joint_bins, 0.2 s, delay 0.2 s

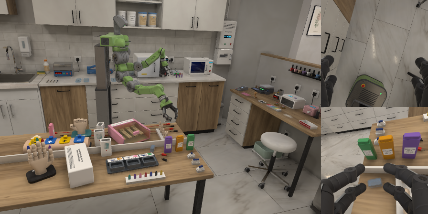R joints 49 7 53 45 9 -64 137, 509 -730 177, 42 -66 -62, -91 -34 -25, 29, tips 18 -22 146, 18 23 147, -18 23 147, -18 -22 147. L joints 11 -11 89 50 122 148 -133, 543 281 261, 27 2 -96, 45 -89 10, 126, tips 18 74 147, 18 -74 147, -18 -74 147, -18 74 147. Torso joints 741. Base. Camera 301 -2139 836, 7 92 -38, 100 -6 5

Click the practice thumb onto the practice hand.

132 131 128 124 119 116 133 59 128 128 128 128 128 128 128 128 128 128 128 128 128 128 128 128 128 128 128 255 128 128 128 128 128 128 128 128 128 128 128 128 128 128 128 128
